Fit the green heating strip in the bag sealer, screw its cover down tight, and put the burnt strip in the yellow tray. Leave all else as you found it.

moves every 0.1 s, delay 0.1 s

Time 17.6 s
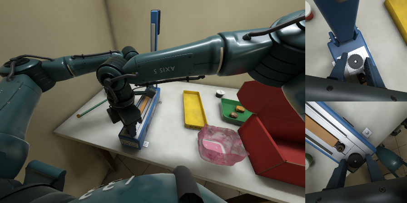C540 R478581304500600500555500417036e551510292 L499577370539588526555500417035e412533319 E514540

R500499501500540500500 L500500499501541500500
R500500501500527500488 L501501498501528500488
R500500500500502500500 L500500499500502500500
R500500498500478500500 L500500501500478500500
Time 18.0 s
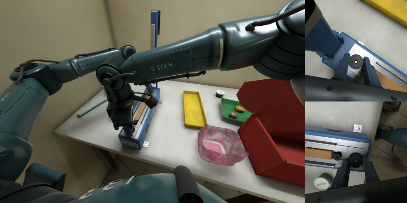C540 R478581305500600500510500401027e549506290 L499578369547588505511500401027e414537320 E514540

R500500498500461500500 L500500501500462501500e493487496
R501500498500453500495 L499500502500454501495
R501500498500450500500 L499500501500451500500
R501500498499450500500 L498500501501451500500
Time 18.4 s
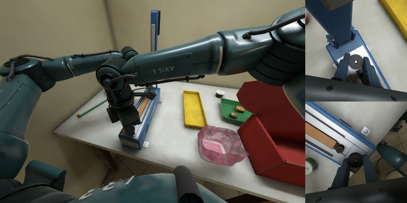C540 R478581304500600500562500421027e551509292 L498578370537588529562500421027e412533319 E514540

R502500499499449500500e504510504 L498500501500449500500e522485507
R502500499500446500500 L498499501500446500500
R502500499500444500500 L497499501500444500500
R502501500500444500500 L497499500500444501500e545491510
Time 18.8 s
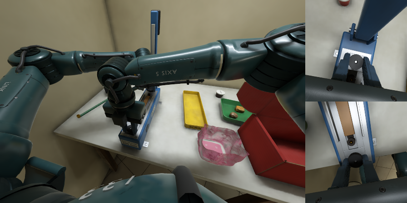C540 R479581304500600500599500485027e553514293 L498578370507588546599500485027e420528321 E514540

R502501500500444500500 L497499500500443501500
R502501501500443499500 L497499499501443501500
R502501501500449499500 L498498499501450501500e541501503
R502501501500460499510 L498498499501460501510
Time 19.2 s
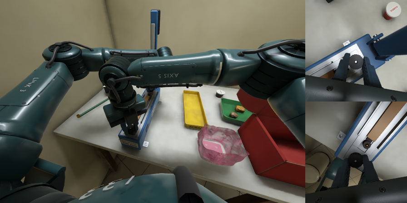C540 R479580304500600500584500554027e554519295 L497577370475588539584500554027e439526325 E514540

R501501500500482500508 L499498500501482500508
R500500500500509500511 L501499500500509500512
R498500499500532500500e497492498 L501501501500533500500
R498500499500547500500 L501501501499548500500
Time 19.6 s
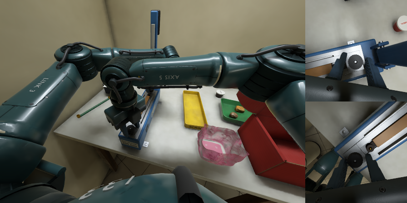C540 R479581304500600500571500571041e555521296 L497577370466588533571500571041e446526325 E514540

R498500499500554500500 L502501501499554499500e452498494
R498500499500557500500 L503500500499556499500
R498499500500557500500 L503500500500557500500
R498499500500556500500e495486495 L503501499500557500500e459509489
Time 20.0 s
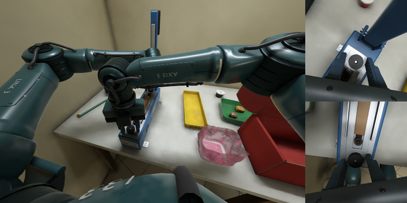C540 R479581303500600500600500500041e554517294 L497577370500588547600500500041e428526323 E514540

R498500501500555500500 L503501499500554500500
R498500501500552500500 L502500499499551500500
R499500501500550500494 L502500499499550500494
R499500501500549500500 L501500499500550500500
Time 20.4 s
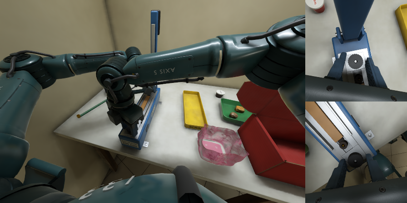C540 R478581304500600500572500430041e552512293 L498577370532588533572500431041e414531319 E514540

R499500501500548501500e496487494 L501500498501548500500
R499500501500542500500 L501500498500542500500
R500500501500533500500 L501500498500534500500
R500500501500519500500 L500501499500520500500e507502503
